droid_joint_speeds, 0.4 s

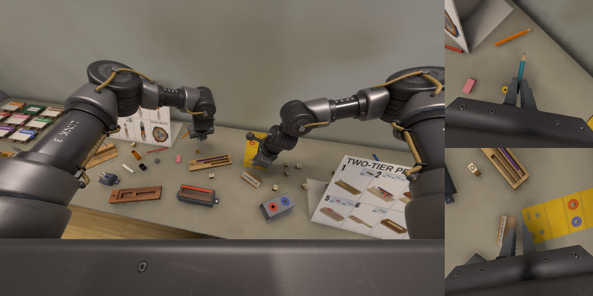R joints 92 30 -114 119 -54 -17 -81, 460 -143 98, 14 23 -96, 96 -28 8, 14. L joints 91 4 -117 80 -70 -18 8, 615 115 86, 36 19 -91, 35 -93 -6, 9. Torso joints 777. Base. Head 0 54. Camera 124 0 663, 59 0 -81, 0 -100 0

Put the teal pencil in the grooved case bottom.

[0.00, 0.00, 0.00, 0.00, 0.00, 0.00, 0.00, 0.88, 0.06, 0.07, -0.01, 0.20, 0.16, 0.16, -0.66, 0.94, 0.000, 0.000, 0.000, 0.000, 0.00, 0.00]
